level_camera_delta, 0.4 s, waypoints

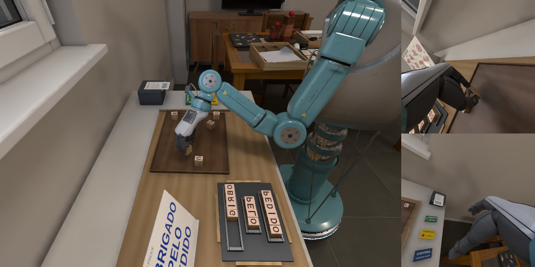R 120 106 927, 0 100 0, -84 0 54, 96, tips 15 -12 123, 21 106 124, 4 106 125. L -49 485 517, 0 100 0, 58 0 82, 11, tips 15 -27 124, 16 -63 125, 6 -44 70. Base. Camera 555, 0 64 77, 100 1 0

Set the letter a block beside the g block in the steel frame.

R500500500 L533474437500531499489t501491498i501510497m500500496 B500500500
